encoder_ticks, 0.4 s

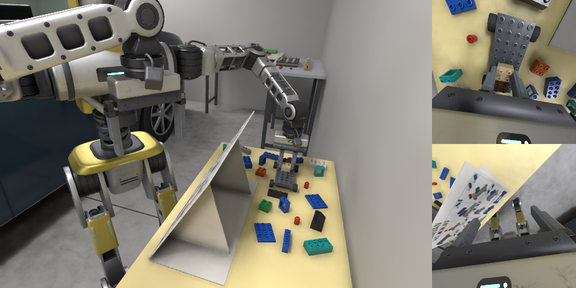R joints 100 22 -75 110 -75 104 -88, 340 -35 320, 0 0 -100, 0 -100 0, 110. L joints 86 98 -114 106 82 -62 -44, 283 492 51, 0 0 -100, -82 -58 0, 30. Torso joints 408. Base. Camera 751 -199 532, -71 54 -45, 60 80 3
3185,2295,1190,3303,1200,3227,1043,110,3022,3157,748,3257,2979,1340,1546,30,408,0,0,2048

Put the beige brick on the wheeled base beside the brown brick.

3186,2295,1191,3303,1200,3227,1043,110,3021,3157,747,3257,2978,1342,1546,41,408,0,0,2048
